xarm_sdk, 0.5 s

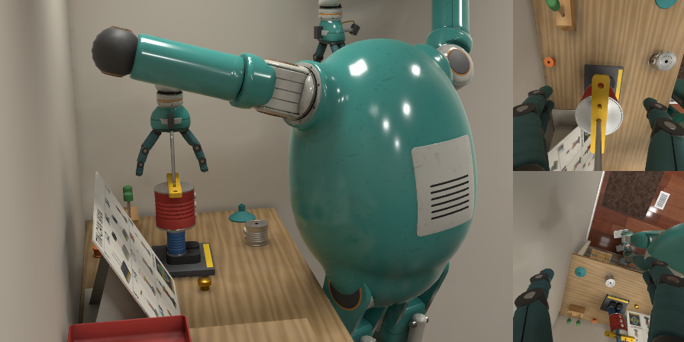R 308 -182 380, 0 -1 -100, -99 17 0, 126, tips 0 -75 146, 12 74 147, -12 74 147. L 348 285 222, 4 0 -100, -52 -85 -2, 126, tips 0 75 145, 12 -73 146, -12 -74 147. Base. Camera -1256 1324 745, 75 -60 -27, -63 -78 -2
right.set_servo_cartesian([308.1, -182.0, 379.8, -180.0, -0.5, -99.9])
right.set_gripper_position(850)
right.move_thumb(0.0, -74.9, 145.6)
right.move_index(11.5, 73.6, 146.7)
right.move_middle(-11.5, 73.6, 146.7)
left.set_servo_cartesian([348.1, 284.9, 221.8, -178.9, -2.0, -31.7])
left.set_gripper_position(850)
left.move_thumb(0.0, 74.9, 145.1)
left.move_index(11.5, -73.2, 146.5)
left.move_middle(-11.5, -73.7, 146.7)
base.move(0.0, 0.0, 0.0)

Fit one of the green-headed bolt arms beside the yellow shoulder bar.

right.set_servo_cartesian([308.2, -182.0, 379.7, -180.0, -0.5, -99.9])
left.set_servo_cartesian([408.6, 277.9, 207.3, -178.9, 0.9, -42.7])
left.set_gripper_position(629)
left.move_thumb(0.0, 57.0, 145.6)
left.move_index(11.5, -50.8, 146.9)
left.move_middle(-11.5, -52.1, 147.2)
